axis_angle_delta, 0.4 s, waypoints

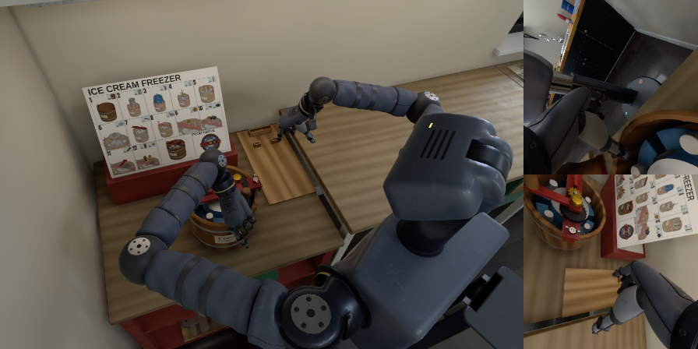R 526 -198 283, -13 -27 -95, 77 57 -27, 68, tips 15 -10 124, 15 102 125, 6 44 74, -10 40 66, -21 39 60. L 409 105 198, -10 -34 -93, 92 -39 4, 69, tips 15 11 123, 15 -104 124, 6 -44 74, -9 -40 66, -21 -39 60. Base. Camera 24 408 1063, 45 -43 -78, -63 -78 6

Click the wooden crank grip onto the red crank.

right position: 0.0 0.0 -0.1; gripper: 6.8; thumb: -0.1 0.1 0.0; index: 0.0 0.1 0.0; middle: 0.0 0.1 0.1; ring: 0.0 0.0 -0.1; little: 0.0 0.0 0.0
left position: 0.0 -0.2 -3.6; rotation: 0.50 -0.59 0.63 0.8; gripper: 6.9; thumb: 0.0 -0.1 0.0; index: 0.0 0.1 0.1; middle: 0.0 0.0 0.1; ring: 0.0 0.0 0.0; little: 0.0 0.0 0.0
base: 0.0 0.0 0.0
